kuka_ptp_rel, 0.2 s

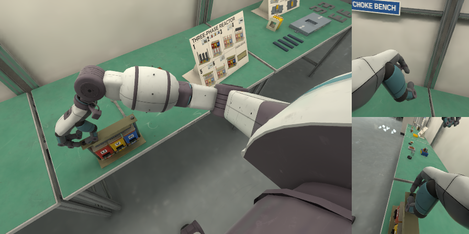R joints 55 28 -55 109 67 -72 -8, 537 79 924, -18 6 -98, 30 95 0, 6, tips 24 40 133, 26 77 135, 9 55 93. L joints 100 83 -98 103 36 -14 99, 758 480 1145, 52 -52 -67, -84 -43 -32, 18, tips 24 -31 134, 25 -86 135, 8 -54 93. Torso joints 535. Base. Camera 128 -41 1500, 45 -32 -83, -58 -82 0

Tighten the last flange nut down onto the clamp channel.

R: PTP_REL {A1 0.17, A2 -0.11, A3 0.03, A4 0.01, A5 0.05, A6 -0.16, A7 0.14}
L: GRIP(18.5)
